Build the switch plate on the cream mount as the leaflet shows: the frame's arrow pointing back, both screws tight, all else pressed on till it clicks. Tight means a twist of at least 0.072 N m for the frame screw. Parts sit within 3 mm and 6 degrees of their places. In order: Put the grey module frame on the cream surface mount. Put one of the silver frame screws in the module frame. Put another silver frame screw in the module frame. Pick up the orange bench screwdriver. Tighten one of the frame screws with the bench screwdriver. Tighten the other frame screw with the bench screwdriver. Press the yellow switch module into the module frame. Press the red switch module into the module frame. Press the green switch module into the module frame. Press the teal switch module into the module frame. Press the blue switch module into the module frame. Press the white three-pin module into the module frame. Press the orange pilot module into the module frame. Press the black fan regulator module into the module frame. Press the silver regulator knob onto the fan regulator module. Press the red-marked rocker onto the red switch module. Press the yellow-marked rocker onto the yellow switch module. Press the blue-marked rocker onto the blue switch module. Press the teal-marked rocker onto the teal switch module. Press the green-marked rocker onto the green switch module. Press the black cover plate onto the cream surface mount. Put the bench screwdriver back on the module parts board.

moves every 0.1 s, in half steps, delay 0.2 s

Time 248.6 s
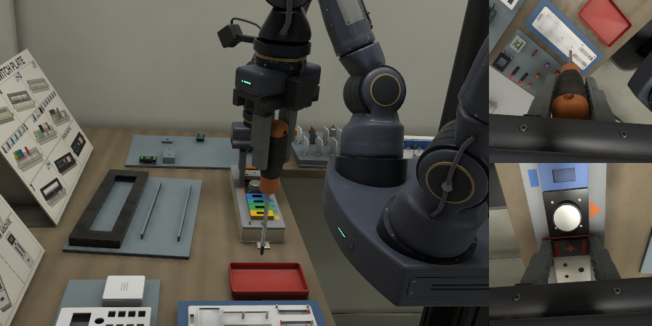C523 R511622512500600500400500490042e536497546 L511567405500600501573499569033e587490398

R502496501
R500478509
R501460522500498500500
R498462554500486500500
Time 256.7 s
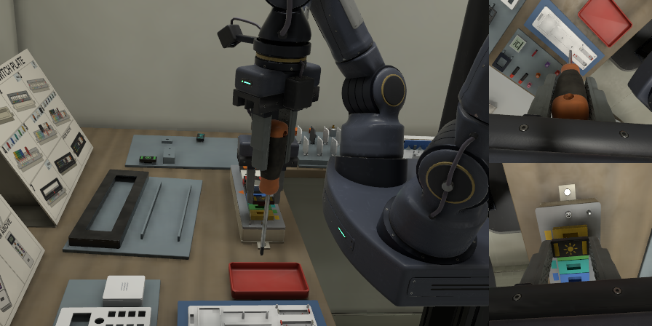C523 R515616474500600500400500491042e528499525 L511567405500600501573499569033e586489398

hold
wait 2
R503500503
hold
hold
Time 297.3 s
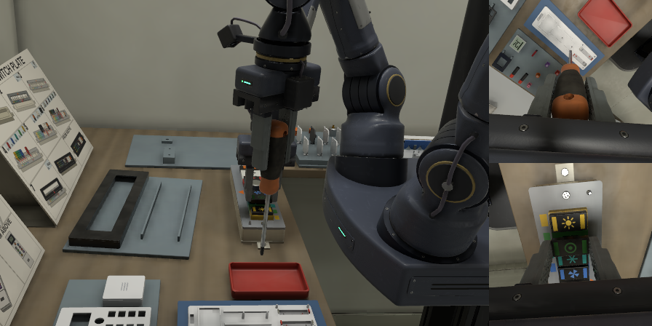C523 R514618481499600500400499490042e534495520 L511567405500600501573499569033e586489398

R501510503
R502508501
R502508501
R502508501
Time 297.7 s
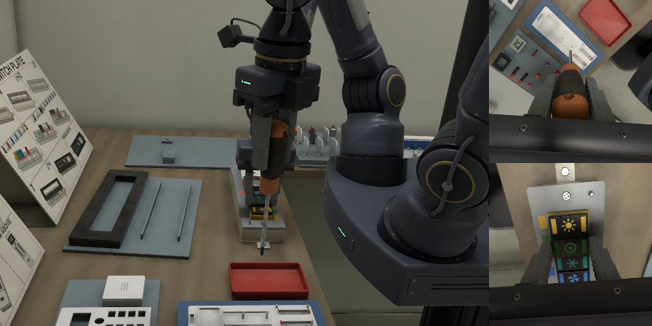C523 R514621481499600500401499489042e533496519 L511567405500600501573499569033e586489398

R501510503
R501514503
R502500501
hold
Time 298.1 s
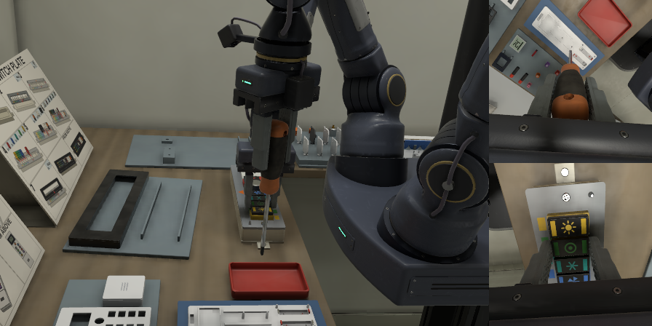C523 R514622481499600500401499489042e532496518 L511567405500600501573499569033e586489398

hold
hold
hold
hold
R501498503
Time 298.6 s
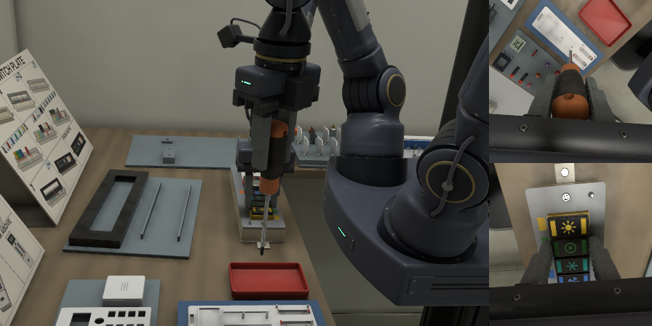C523 R514622481499600500401499489042e532496518 L511567405500600501573499569033e586489398

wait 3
R502500501502500501514
R502500501502500501512
hold
R501500503500500500500
hold
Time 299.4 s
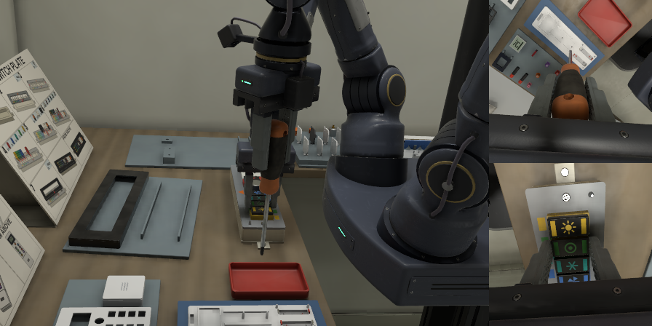C523 R514622481499600500401499490044e532496518 L511567405500600501573499569033e586489398

hold
R502496501
R496476500
R484456502500500500540
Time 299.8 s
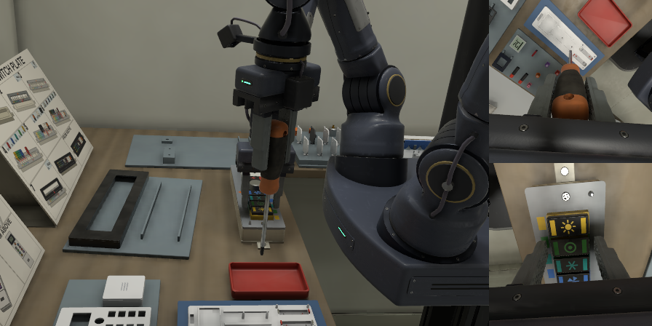C523 R514622481499600500401499490054e532496518 L511567405500600501573499569033e586489398

R455452506500502500540
R426456508500504500540
R408464509500504500540
R404472509500504500540
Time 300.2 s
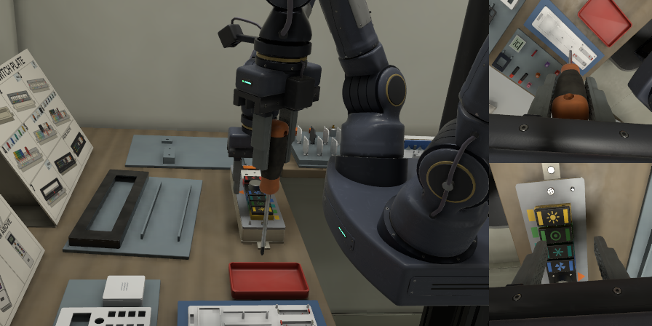C523 R509615481499600500401499490054e535495523 L511567405500600501573499569033e586489398

R403474511500504500532
R404474509500504500500
R401474510500504500500e461526504
R404476509499504502500e460530502
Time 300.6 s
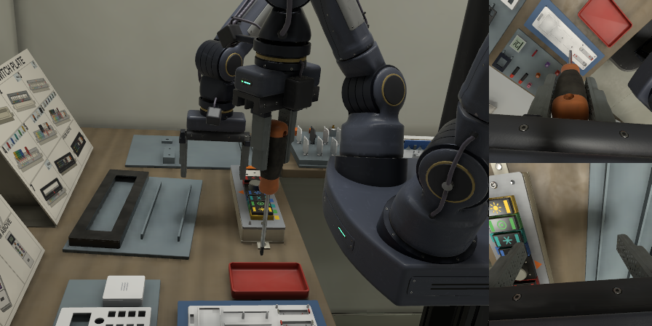C523 R486607483500600500400500493110e530498526 L511567405500600501573499569033e586489398

R404474509499504502500e460530497
R406474508499504502500
R406474510500504500500
R406476510500504500500
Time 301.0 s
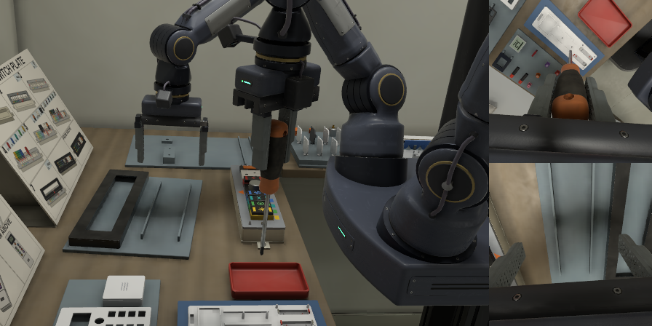C523 R465602485500600500400500496110e521504526 L511567405500600501573500569033e587489398

R413478509499504502500
R426480508499504502500
R442484507
R459488503
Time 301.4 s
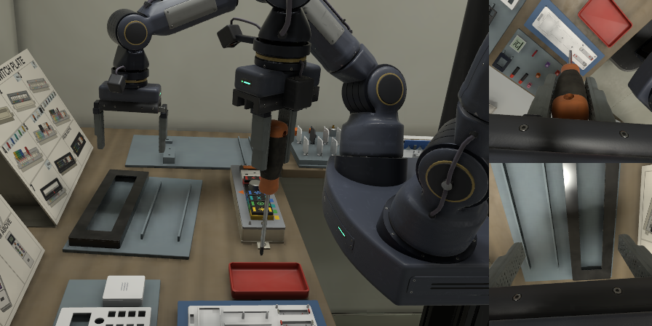C523 R445597487500600500400500499110e512512523 L511567405500600501573499569033e587489398

R477492503
hold
hold
hold
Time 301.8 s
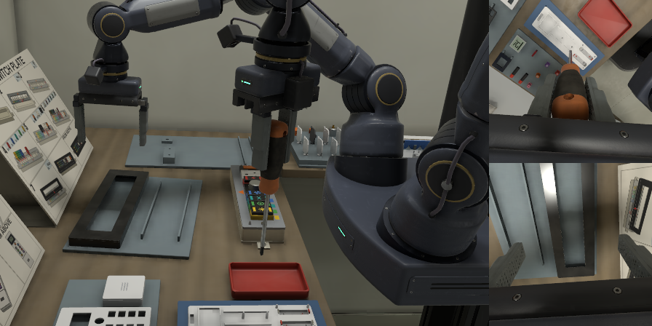C523 R438595488500600500400500500110e507518520 L511567405500600501573499569033e587489398

R502512501502500501495
R502528501
R502540501
R501544503500500500505
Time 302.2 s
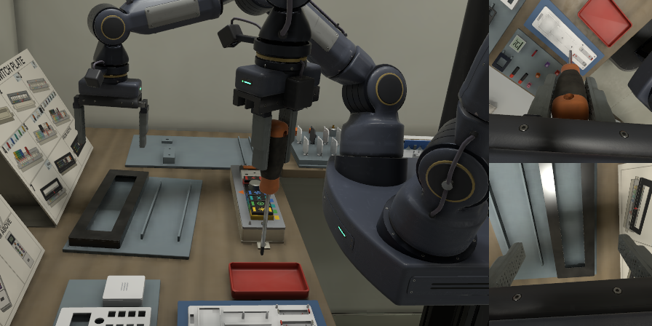C523 R438597488500600500400500500110e507519520 L511567405500600501573499569033e587489398

R502548501
R502546501
R502544501
R502546501
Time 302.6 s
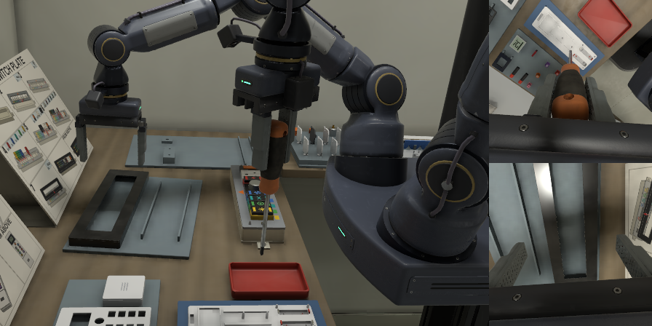C523 R438607488500600500400500500105e505522519 L511567405500600501573499569033e587489398

R501546503e487522505
R501546503
R502544501
R503546499
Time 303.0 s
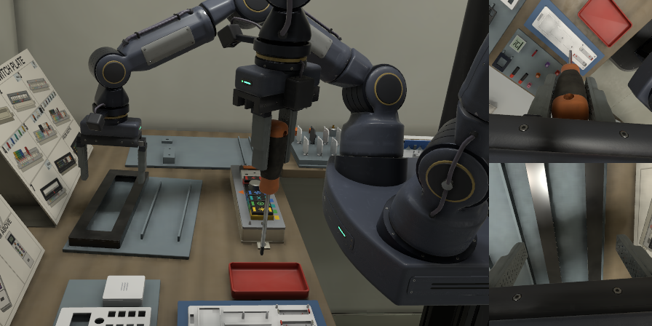C523 R437617488500600500400500500105e502526519 L511567405500600501573499569033e587489398

R502542501
R501536503
R501526503
R502520501
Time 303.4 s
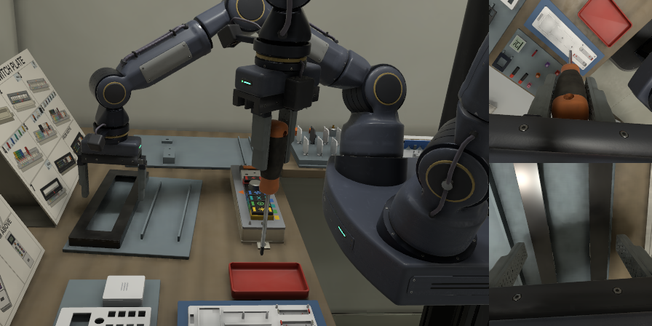C523 R438627488500600500400500500105e500530518 L511567405500600501573499569033e587489398

R502510501
hold
R502498501
hold
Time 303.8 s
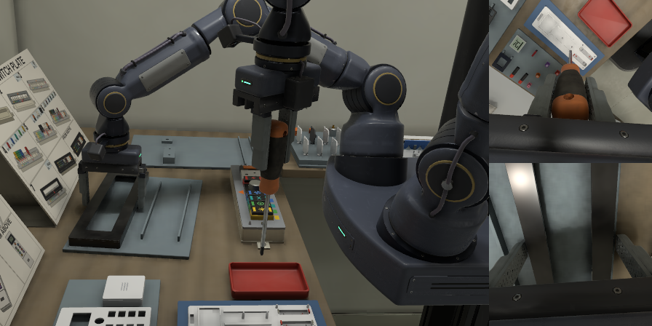C523 R437630488500600501400500500105e499533518 L511567405500600501573499569033e587489398

R502498501499500502460
R502498501499500502460
R502498501500502500460
hold
R502498501500500500460
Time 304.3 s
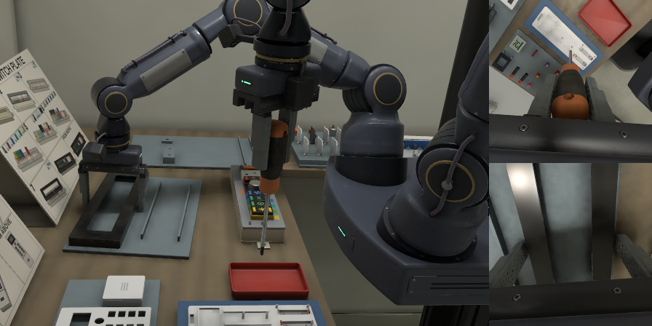C523 R438630488499600500400499500105e499532518 L511567405500600501573499569033e587489398

R502498501500500500490
R502498501500500500490
R502498501500500500490
R502494501
R502474501
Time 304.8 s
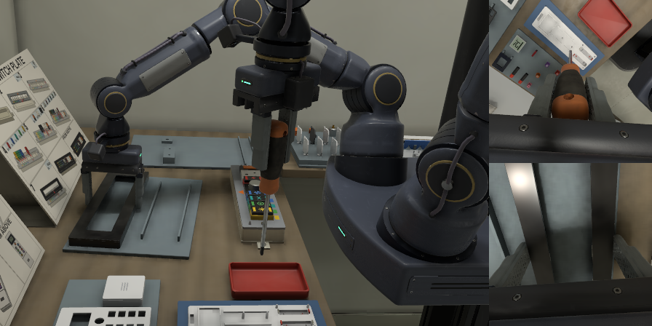C523 R438630488500600500400500500094e499533518 L511567405500600501573499569033e587489398

R504448502
R522424505500498500500
R542416508500496500500
R573440513500496500500
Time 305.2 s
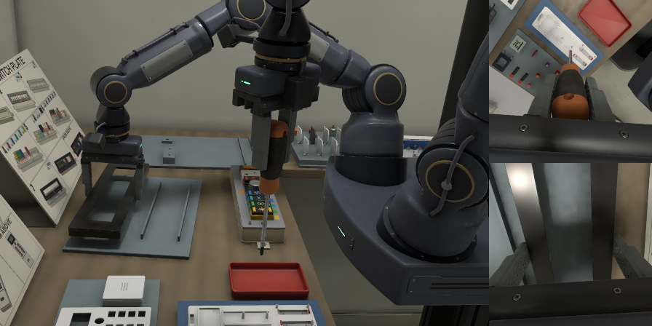C523 R438623488500600500400500500094e500530519 L511567405500600501573499569033e587489398

R597470519500496500500e552432536
R606490522500496500500
R610496523501496498500
R611498522501496498500
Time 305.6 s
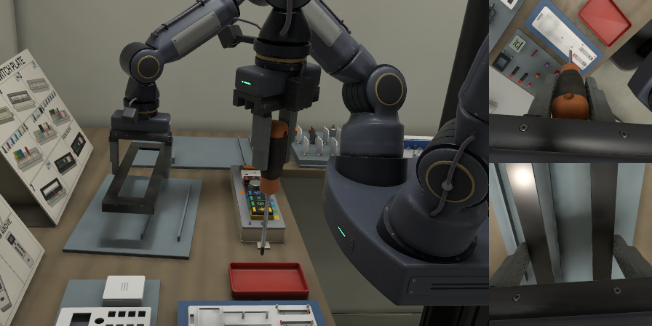C523 R454613491499600500400499497094e511514524 L511567405500600501573499569033e587489398

R611498522501496498500
R609498521501496498500
R608500523500496500500
R610500523500494500500
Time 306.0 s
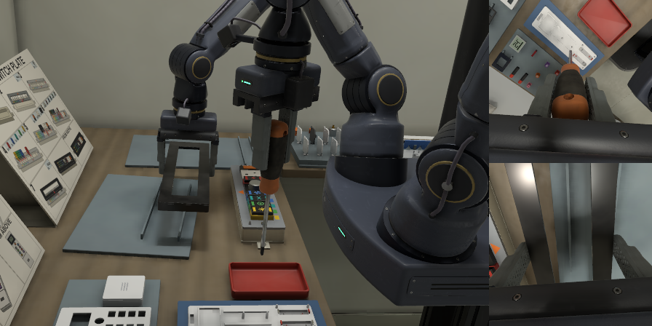C523 R477613496499600501400499494094e523503530 L511567405500600501573499569033e587489398

R606498522e551472527
R597500519501496498500
R584504518
R562510513
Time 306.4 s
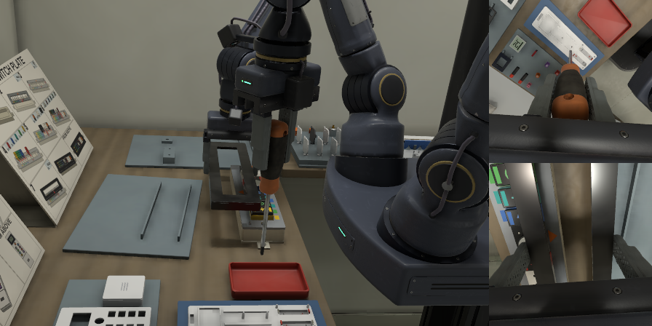C523 R500613500499600501400499491094e535495535 L511567405500600501573499569033e586489398

R542516508
R520512505
R508504501
hold
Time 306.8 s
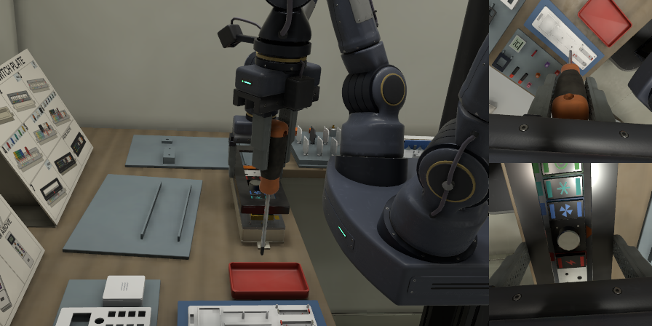C523 R512616502500600501401500490094e541492536 L511567405500600501573499569033e586489398

hold
hold
R500502500
R500508500
R502510501
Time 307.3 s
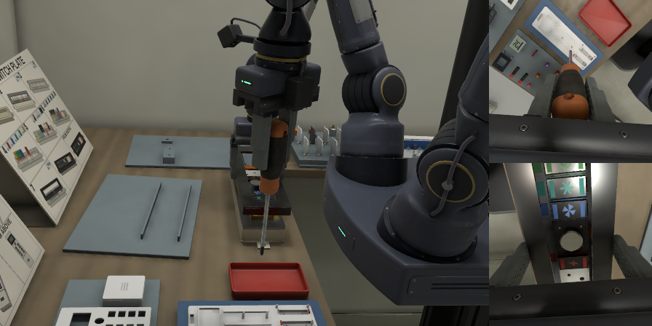C523 R512616502500600501401500490094e540492536 L511567405500600501573499569033e586489398

R502510501
R502510501
R502510501
R502510501
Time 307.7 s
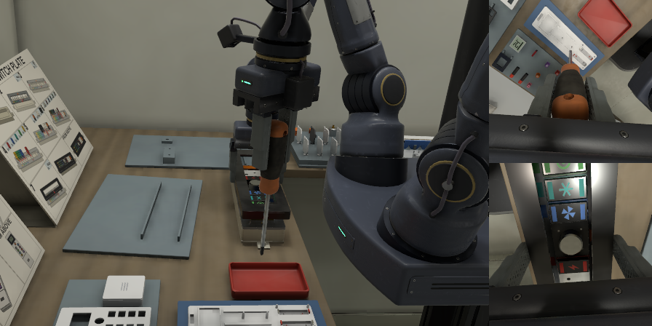C523 R512618502500600501401500490094e538493535 L511567405500600501573499569033e586489398

R502510501
R502510501498502499500
R502510501
R502510501500500500500
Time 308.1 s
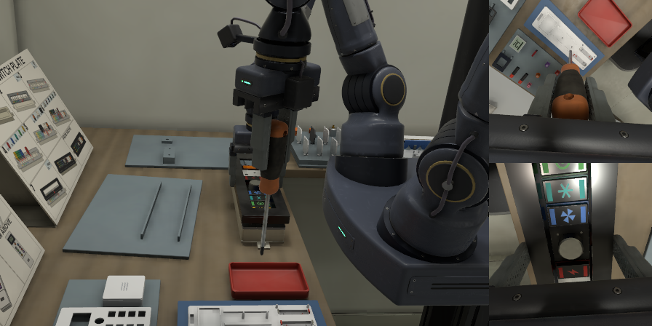C523 R512621502500600501401500490094e536494533 L511567405500600501573499569033e586489398

R502508501
R502508501
R502508501
R502510501
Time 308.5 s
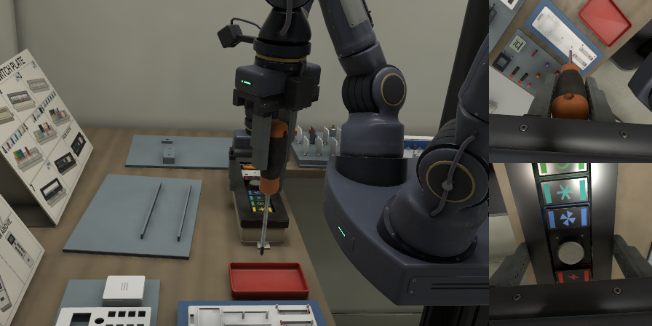C523 R512623502500600501400500490094e534495531 L511567405500600501573499569033e586489398

R502510501
R502508501
R502510501
R502514501
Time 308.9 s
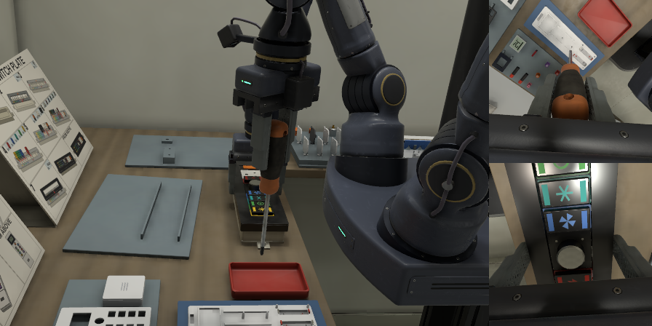C523 R512625502500600500400500490094e532496530 L511567405500600501573499569033e586489398

R502498501500500500500
hold
hold
hold
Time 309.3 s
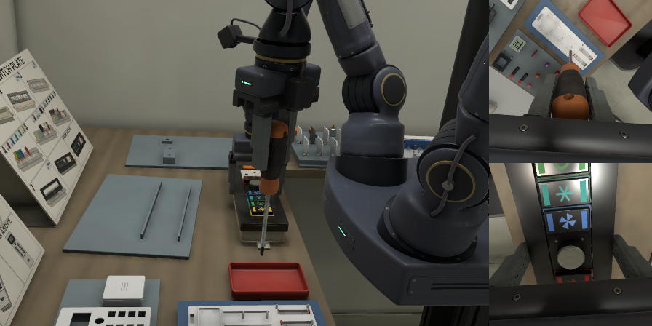C523 R512625502500600500400500490094e532496530 L511567405500600501573499569033e586489398

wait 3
R502496501
hold
hold
R502498501
R502500501500500500514
R502500501500500500512
hold
hold
